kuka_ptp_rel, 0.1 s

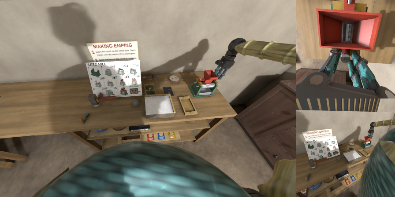R joints 115 48 52 77 110 77 -70, 863 -450 177, -1 -1 -100, 100 3 -1, 30. Torso joints 631. Camera 126 10 675, 63 10 -77, 15 -99 0

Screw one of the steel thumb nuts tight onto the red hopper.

PTP_REL {A1 -0.56, A2 0.18, A3 0.99, A4 -0.16, A5 -0.33, A6 0.64, A7 -11.38}
